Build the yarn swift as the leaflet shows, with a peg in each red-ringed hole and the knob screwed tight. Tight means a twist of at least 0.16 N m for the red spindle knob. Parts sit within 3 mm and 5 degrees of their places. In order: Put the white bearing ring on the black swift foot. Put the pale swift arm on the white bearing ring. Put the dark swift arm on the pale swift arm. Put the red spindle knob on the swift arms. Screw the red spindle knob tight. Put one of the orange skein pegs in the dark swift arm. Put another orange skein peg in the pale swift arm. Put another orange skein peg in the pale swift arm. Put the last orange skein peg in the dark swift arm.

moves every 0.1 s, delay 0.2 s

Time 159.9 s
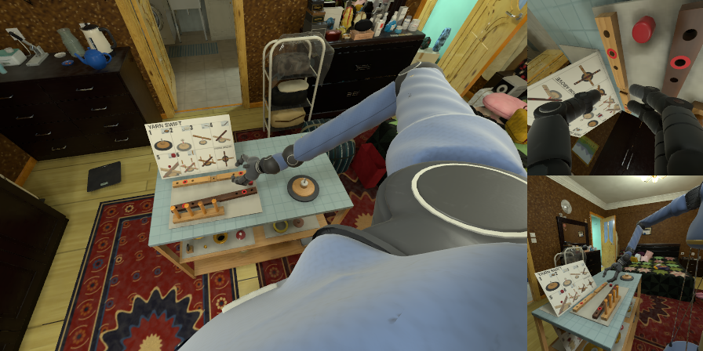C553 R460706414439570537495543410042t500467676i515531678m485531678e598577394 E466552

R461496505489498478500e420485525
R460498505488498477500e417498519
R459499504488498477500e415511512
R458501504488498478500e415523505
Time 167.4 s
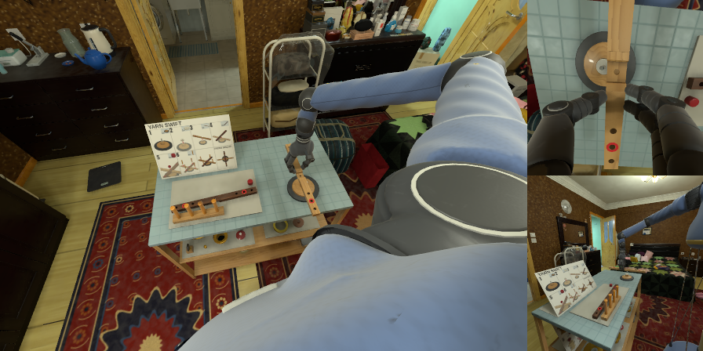C553 R540703417501600497403500478026t500476676i515524678m485524678e627569379 E466552

R500499498500500500500
hold
R499498499
hold
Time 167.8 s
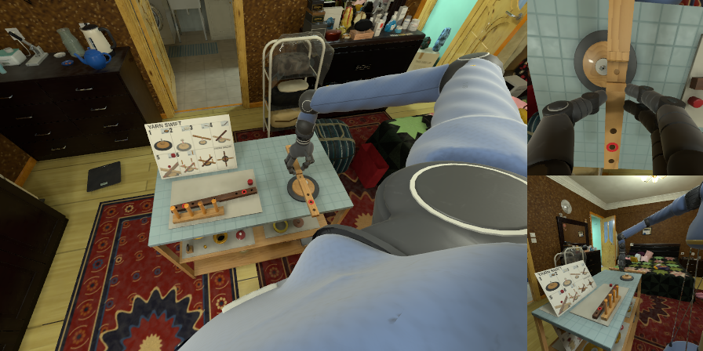C553 R540704417501600497402500478026t500476676i515524678m485524678e628569379 E466552

hold
hold
R506498499
R513498501499500501500
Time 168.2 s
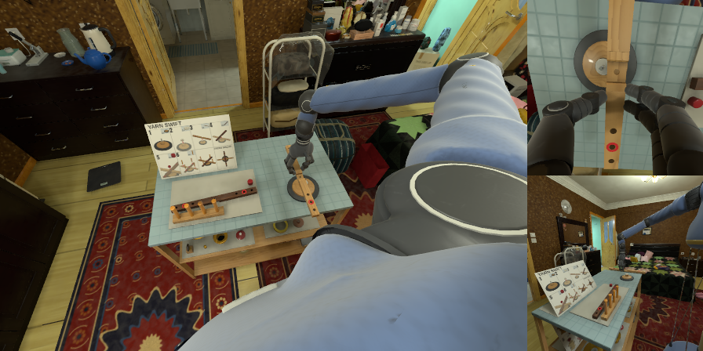C553 R540704417501600497402500478026t500476676i515524678m485524678e628569379 E466552

R516499502499500502500
R515500502499500502500
R510501500t500522492i500480493
R506501499
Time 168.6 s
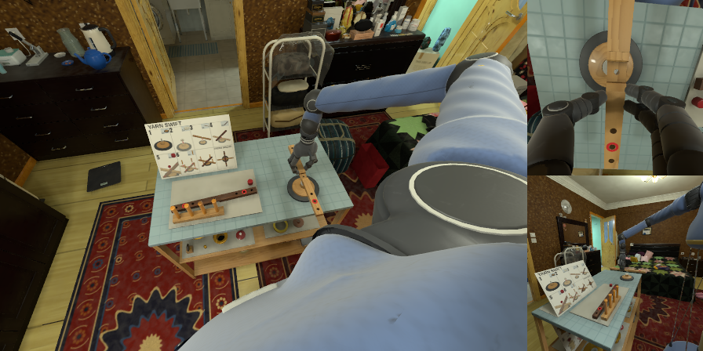C553 R546705418499600496402498478026t500476676i515524678m485524678e631568376 E466552

R502500499
hold
R500498499
hold
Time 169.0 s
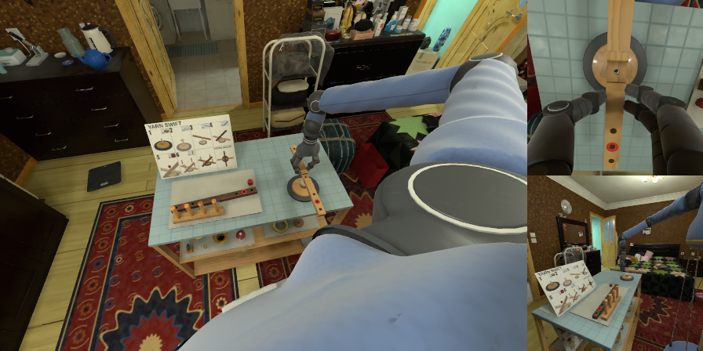C553 R547706418498600496402497478026t500476676i515524678m485524678e632568375 E466552

Rt500523490i500481493
R500500498
R500502498
R500503499
R500503499
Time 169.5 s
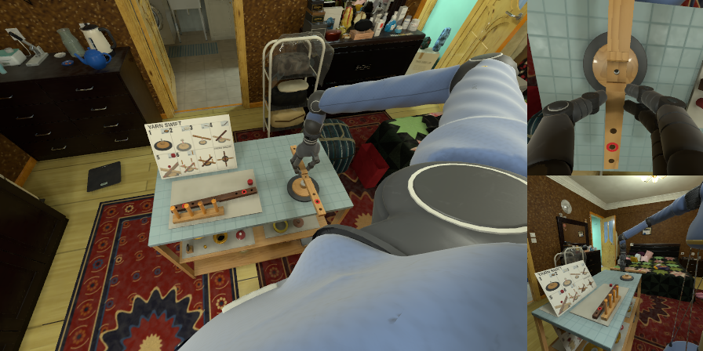C553 R547706418498600496402498478026t500476676i515524678m485524678e632568375 E466552

R500503499
R500504498
R499504498
R499504498
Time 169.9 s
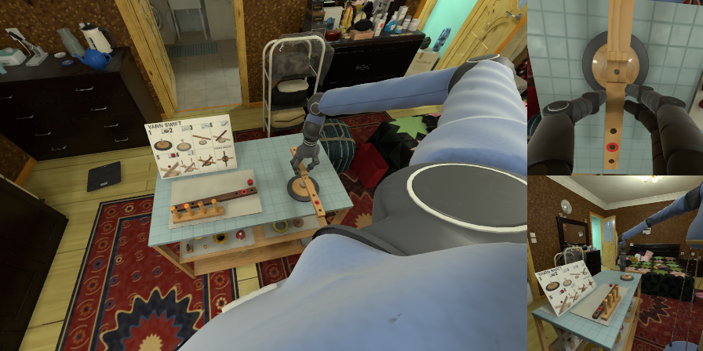C553 R548708418498600496402498478026t500476676i515524678m485524678e632569375 E466552

R499503499
R500503499
R500503499
R500504499
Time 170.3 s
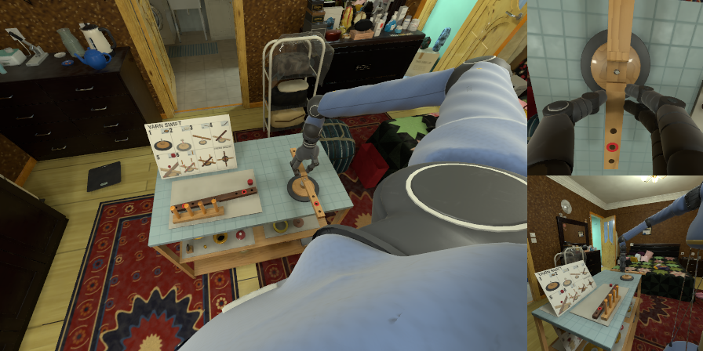C553 R547711418498600496402498478026t500476676i515524678m485524678e631570376 E466552

R499504499
R500504499
R500503499
R500503499
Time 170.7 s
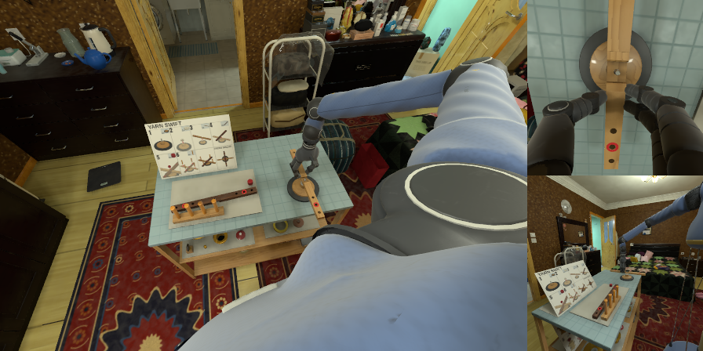C553 R547713418498600496402497478026t500476676i515524678m485524678e630571376 E466552

hold
hold
hold
R500499498t500512496i500490497m500491497
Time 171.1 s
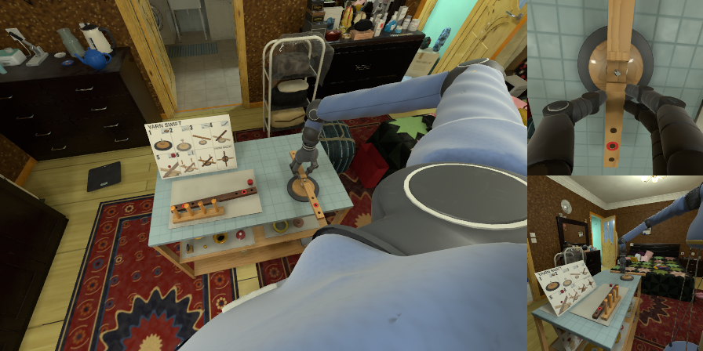C553 R548715418498600496402498478026t500476676i515524678m485524678e630571377 E466552

Rt500501500i500499500m500499500
Rt500498500i500501500m500501500
Rt500497500i500503500m500503500
Rt500497500i500504500m500504500
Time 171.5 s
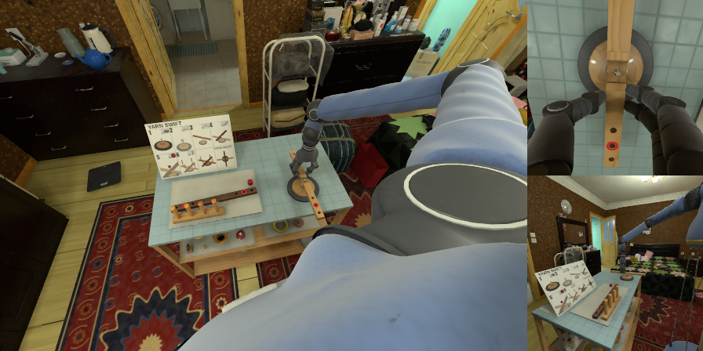C553 R548715418498600496402497478029t500474677i515525679m485526678e630571377 E466552

Rt500495500i500506500m500505500
Ri500504500m500503500
hold
hold
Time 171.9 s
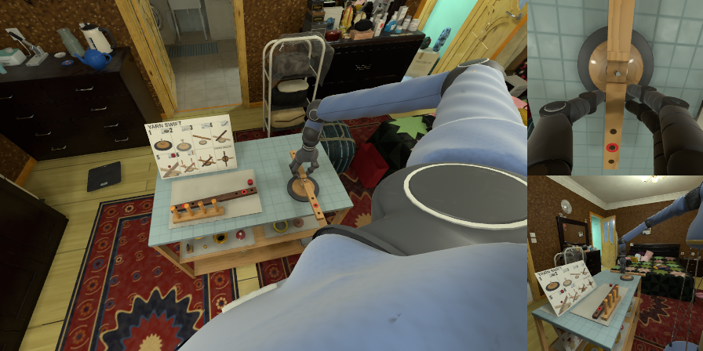C553 R548715418498600496402498478038t500469677i515531679m485530678e630571376 E466552

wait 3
R499487499t500497500i500502499m500503500
R497476498501501502500
R484474494505506508500i500502500
R469480489510510514500
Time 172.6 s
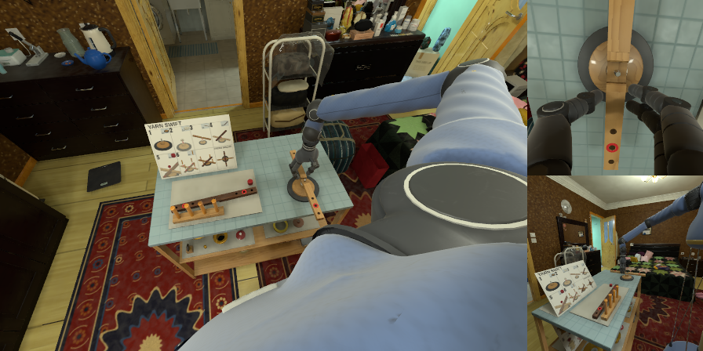C553 R547712418498600496402497478042t500467677i515532678m485531678e632570375 E466552

R462488486514513520500
R462494486515513523500
R465498487514513525500
R467500488512513525500
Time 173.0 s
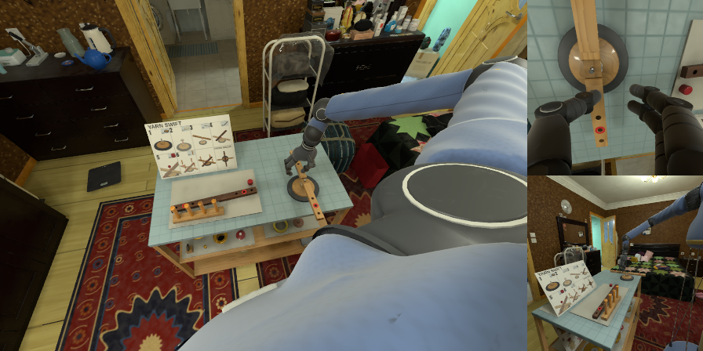C553 R535706415478597512403479491045t500465677i515533678m485533678e642566367 E466552

R468500489511513525500
R468500489510512525500
R467500488508513526500
R464501487505514528500e489526506
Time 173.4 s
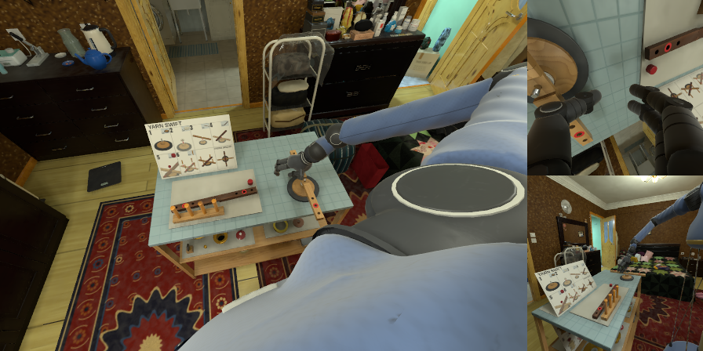C553 R520705411453582532414449503045t500465677i515533678m485533678e647568362 E466552

R457501485500515527500e481533512
R449500485494517523500e475537516
R442500483486519518500e471538517
R442499483481518512500e469530519
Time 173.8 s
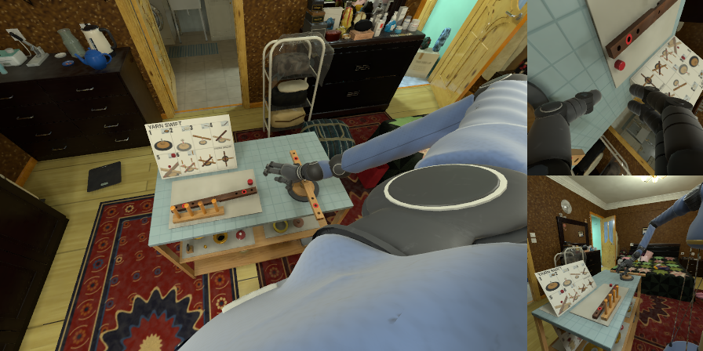C553 R504705407435561545439423517045t500465677i515533678m485533678e640580366 E466552

R448498485480516505500e471518520
R458497488480513498500e471508521
R466496491481511493500
R472496493482509490500
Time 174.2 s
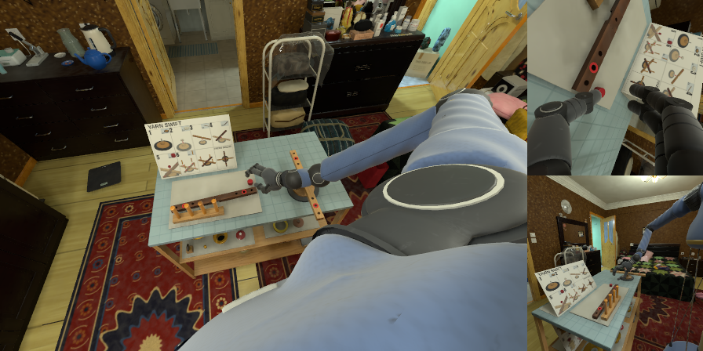C553 R482705400438565545458425551045t500465677i515533678m485533678e627589374 E466552

R474496494483508489500
R475496495484508488500
R475498495484509486500
R473498495484509485500e431501534
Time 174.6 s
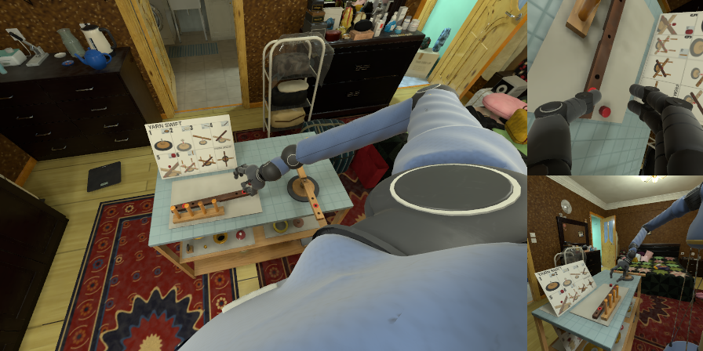C553 R470705397452581534459445573045t500465677i515533678m485533678e612590384 E466552

R473498495485509484500e426503531
R471500494485510483500e421509526
R469504493484510482500
R469510493485510482500
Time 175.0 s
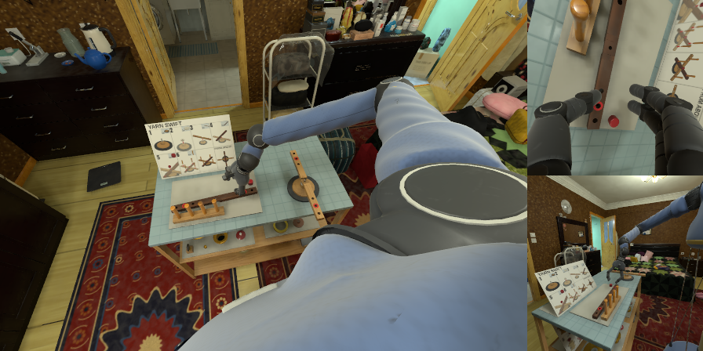C553 R460705394471594520461470587045t500465677i515533678m485533678e584592395 E466552

R473518494487510482500
R482523494490508486500
R492520496495504492500
R500513498
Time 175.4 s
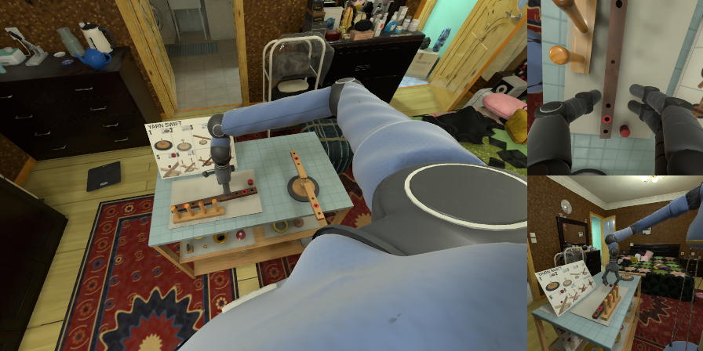C553 R449712391495600502470496595045t500465677i515533678m485533678e555598399 E466552

R500507498
R500503499
hold
R499500499500501500500
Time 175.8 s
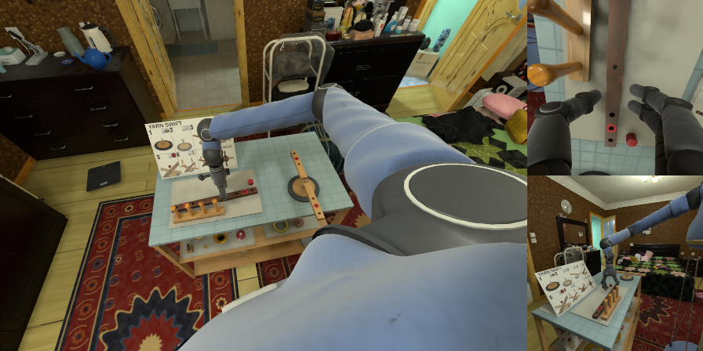C553 R448717391499600500472500596045t500465677i515533678m485533678e551600399 E466552

hold
hold
hold
hold
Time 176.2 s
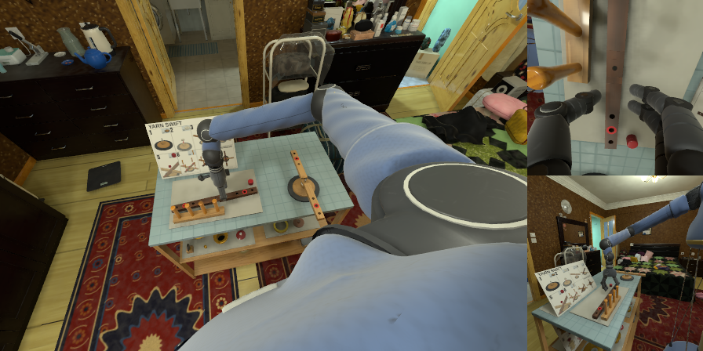C553 R448718391499600499473500596045t500465677i515533678m485533678e551600399 E466552

R501503498501499499500i500499500
R502508496t500504499i500497499m500497499
R501513496t500501500i500499500m500499500
R500515498t500504499i500497499m500497499e497506498
R500514499t500500501i500500501m500500501
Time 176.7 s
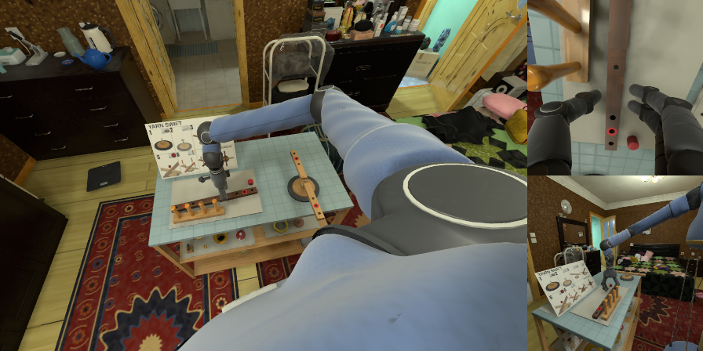C553 R448721390500600500472500596042t500467676i515532678m485532678e551602398 E466552

R500511499i500500501
R500506498i500501500
Rt500499500
hold
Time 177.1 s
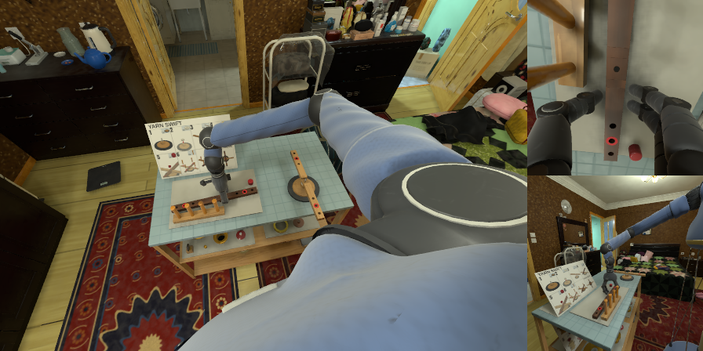C553 R449727390500600500472500596042t500467677i515532679m485532678e550604397 E466552

hold
Rt500505500i500496500m500495500
Ri500495500m500494500
Rt500505500m500494500
Rt500505500i500495500m500494500
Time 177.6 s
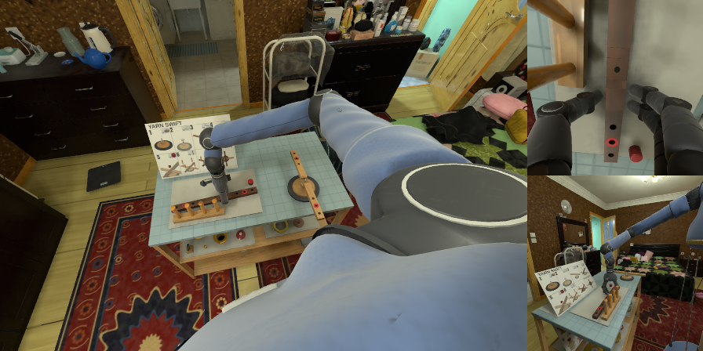C553 R448727390500600500472500596036t500470677i515529678m485529679e550604397 E466552

Rt500505500i500495500m500494500
Rt500505500m500499499
Rt500504498i500498499m500496498
Rt500513495i500491497m500489496
Rt500521491i500485494m500482494
